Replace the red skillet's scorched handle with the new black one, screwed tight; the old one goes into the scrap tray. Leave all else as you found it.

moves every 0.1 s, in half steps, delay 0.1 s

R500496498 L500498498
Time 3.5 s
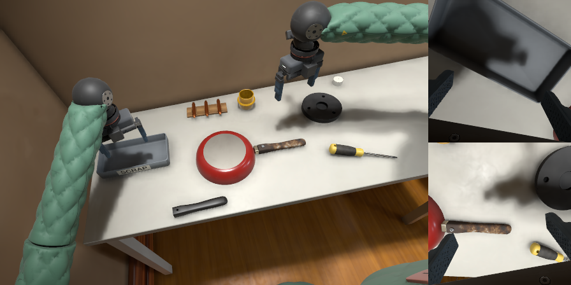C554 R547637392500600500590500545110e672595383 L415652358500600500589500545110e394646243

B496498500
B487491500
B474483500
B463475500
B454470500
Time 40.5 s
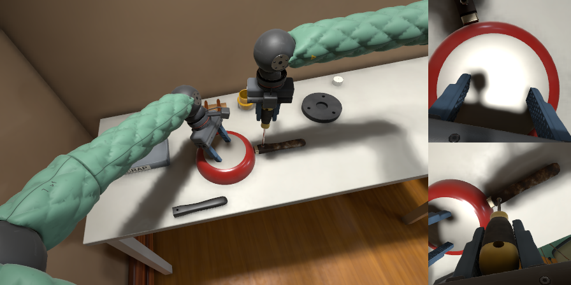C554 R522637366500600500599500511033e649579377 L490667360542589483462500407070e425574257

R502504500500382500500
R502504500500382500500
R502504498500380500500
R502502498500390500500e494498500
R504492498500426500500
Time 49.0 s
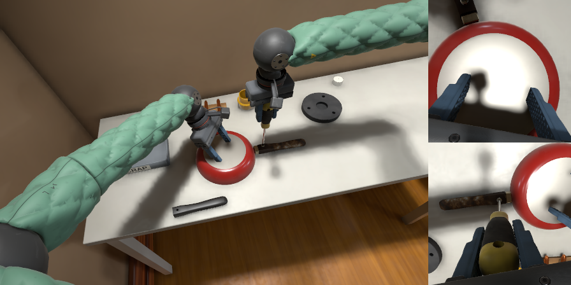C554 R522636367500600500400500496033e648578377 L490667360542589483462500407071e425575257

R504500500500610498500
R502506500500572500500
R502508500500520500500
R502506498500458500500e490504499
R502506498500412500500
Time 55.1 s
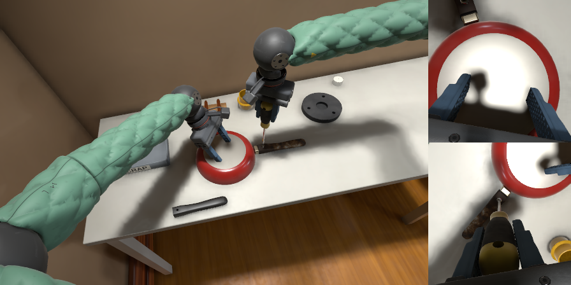C554 R522637367500600500409500542033e648576377 L490667360542589483462500407070e425575257

R502504498500386500500
R502504498500380500500
R502502498500384500500e488502501
R502502498500384500500
R502502498500382500500
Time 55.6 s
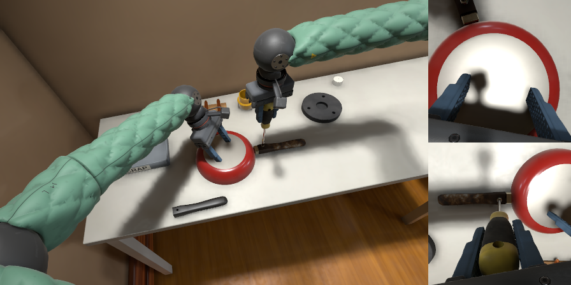C554 R522637367500600500415500447033e648575377 L490667360542589483462500407070e425575257

R502502498500384500500
R502502498500384500500
R502502498500382500500e490502501
R502502498500380500500
R502502498500382500500
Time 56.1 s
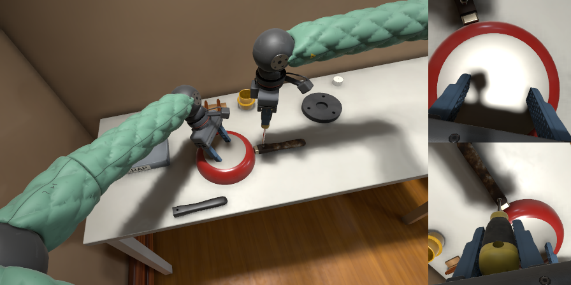C554 R522637366500600500503500400033e648575377 L490667360542589483462500407070e425575257

R502502498500382500500
R504502498500382500500
R504502498500382500500
R504502498500382500500e496504500
R504502498500382500500
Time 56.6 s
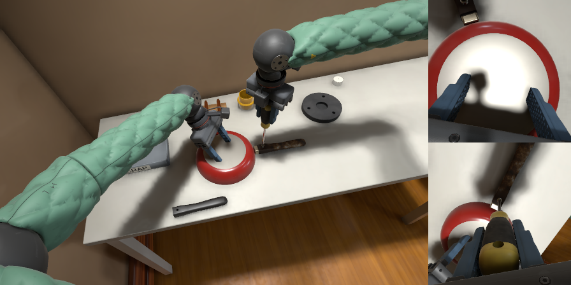C554 R522637366500600500588500452033e648575377 L490667360542589483462500407070e425575257

R504502498498384500500
R502502500498382500500
R502502500498382498500
R502502498500382500500e492504501
R504502498500380500500
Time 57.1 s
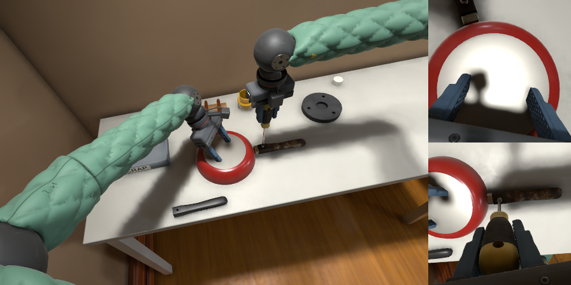C554 R522637366500600500586500551033e648575377 L490667360542589483462500407070e425575257

R504502500500382500500
R502500500498390500500
R502490500500428498500
R502480498500476498500
R502480498500540500500
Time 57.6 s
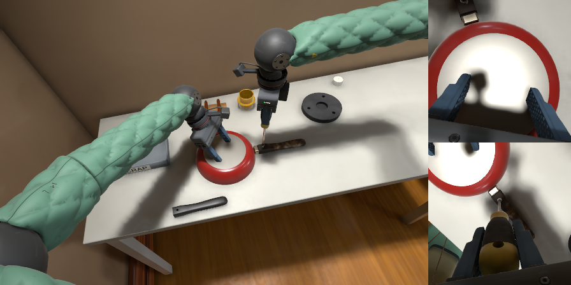C554 R522636366500600500521500598033e648574377 L490667360542589483462500407070e425575257

R502490498500588500500e494500500
R502498498500612500500e492500499
R502498498500616500500
R502500498500616500500
R500492500500618502500
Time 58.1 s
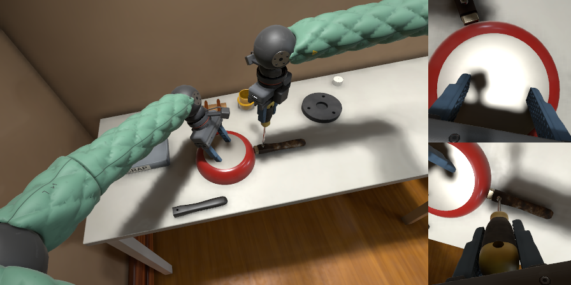C554 R523635366500600500586500551033e648573377 L490667360542589483462500407071e425575257

R502498498500616500500
R502500498500618500500
R500500498500616500500e492506501
R500498498500616500500
R502496500500618500500
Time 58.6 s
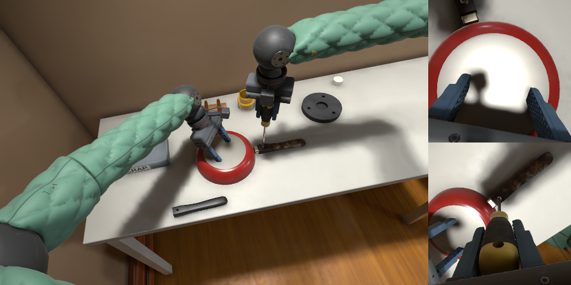C554 R522635366500600500588500453033e648573377 L490667360542589483462500407071e425574257

R502500498500618500500e492506501 Le505516512
R502498500502614500500
R502498500502616500500
R502498500500618500500
R502498500500616500500
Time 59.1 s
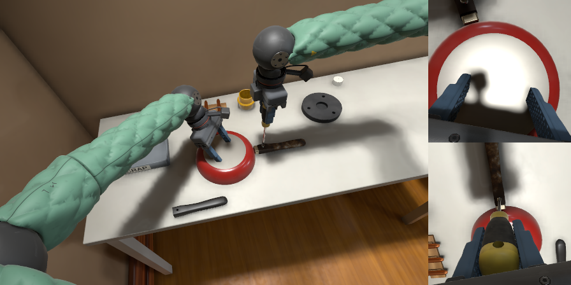C554 R522635366500600500503500400033e648574377 L490667360542589483462500407070e425574257

R502498500500616500500e494506500
R502498500500616500500
R502498500500618500500
R504500498500618500500e492506501 Le505516512
R504498498502614500500
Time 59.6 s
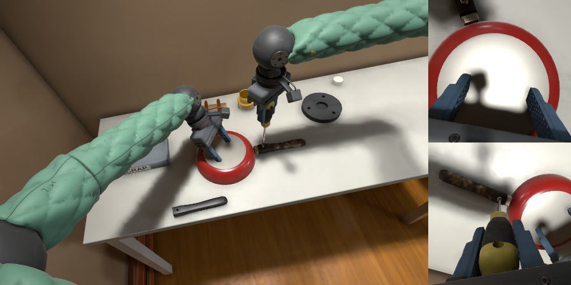C554 R522636367500600500415500447033e648574377 L490667360542589483462500407070e425574257

R504498498500616500500
R502496500500616500500
R502498500500610500500e492504501 Le505514512
R502504498500572500500
R502508498500522500500
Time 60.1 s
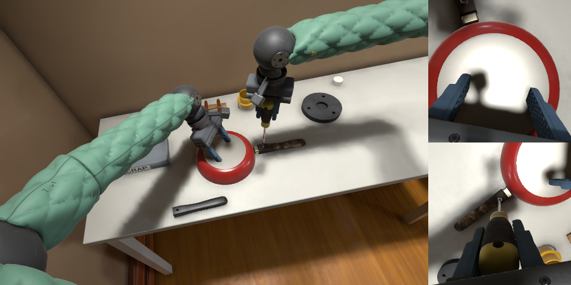C554 R522636367500600500409500541033e648573377 L490667360542589483462500407070e425574257

R502508500500458500500
R502504500500412500500
R502502498500388500500
R502502498500380500500
R502502498500382500500e488504499 Le507512512
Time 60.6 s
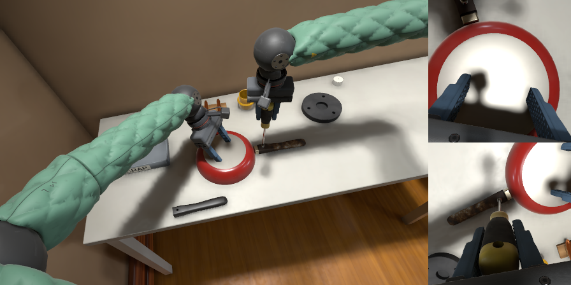C554 R522637367500600500401500487033e648574377 L490667360542589483462500407070e425574257

R502502498500382500500
R502502498500380500500
R502502498500380500500
R502502498500380500500
R502502498500380500500e490508501
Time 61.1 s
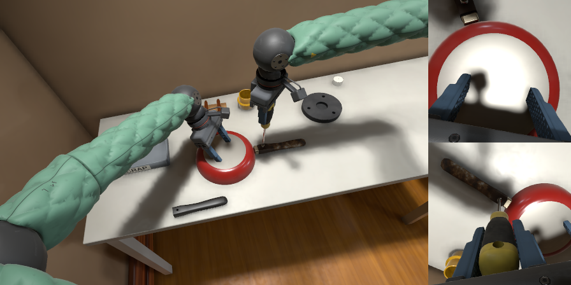C554 R522637366500600500461500408033e648574377 L490667360542589483462500407070e425574257

R502502498500382500500 Le507520512
R502502498500380500500
R504502496500382500500e494508500
R504502498500380500500
R504502498500382500500
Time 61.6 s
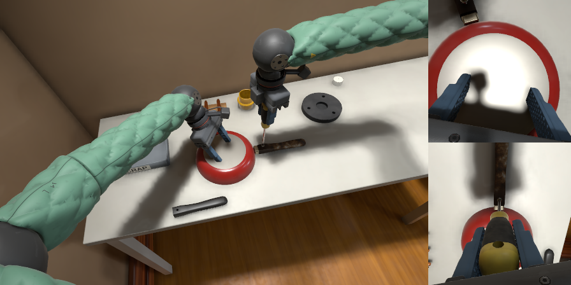C554 R522637366500600500561500421033e648574377 L490667360542589483462500407070e425574257

R504502498500384500500
R504502498500382500500e492506501 Le505514512
R504502500498382500500
R502502500500382498500
R502502498500382498500
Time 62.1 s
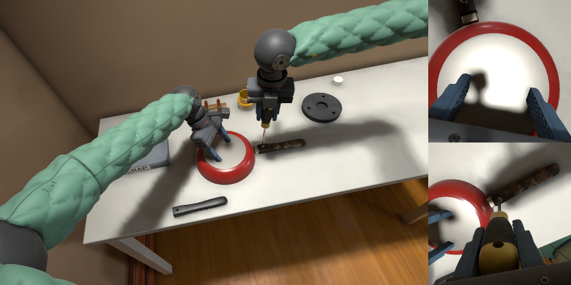C554 R522637366499600500599501511033e648574377 L490667360542589483462500407071e425574257

R502502498500380500500
R504502500498384500500e494506500 Le505514512
R504502500500384500500
R502502500500390500500
R502502500500430500500
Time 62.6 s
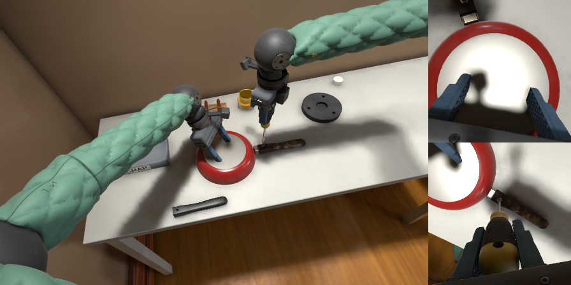C554 R523637366500600500541500591033e648574377 L490667360542589483462500407071e425574257

R502502498500470500500
R502502498
hold
R502500500
R502492498
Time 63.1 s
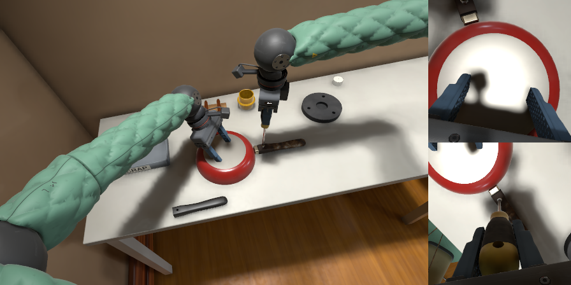C554 R523637366500600500520500598033e648574377 L490667360542589483462500407071e425574257

R504480498
R508460493
R517446487
R538444471 L504496498
R559454453 L506488498502498502500
